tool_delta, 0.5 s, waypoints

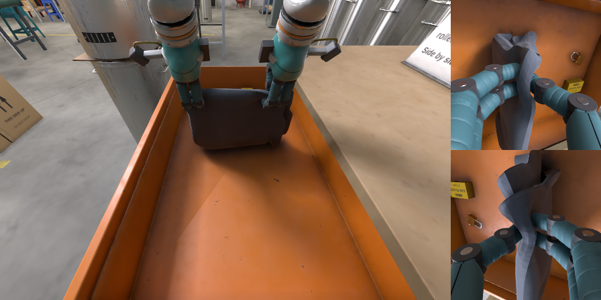R 103 202 352, 0 92 40, 5 40 -92, 2, tips 0 -8 144, 12 11 145, -12 11 145. L -69 200 347, 0 91 41, -7 -41 91, 1, tips 0 6 143, 12 -13 145, -12 -13 145. Base. Head 0 48. Camera 1032, 0 74 67, 100 0 0

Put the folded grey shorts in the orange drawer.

R494671529515502499498t500525484i500480490m500480490 L512327529486499500499t500476484i500517492m500519491 B500500500
